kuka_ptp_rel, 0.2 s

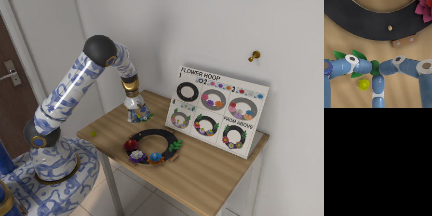R joints 42 42 54 116 -48 45 -91, 478 7 60, 3 1 -100, -66 75 -1, 12, tips 0 -18 133, 11 4 132, -11 6 132. Torso joints 516. Base. Camera -163 -756 777, 61 57 -56, 64 -77 -8

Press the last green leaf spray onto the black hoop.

PTP_REL {A1 3.03, A2 1.31, A3 2.20, A4 2.24, A5 -3.46, A6 0.69, A7 -6.20}
GRIP(0.0)
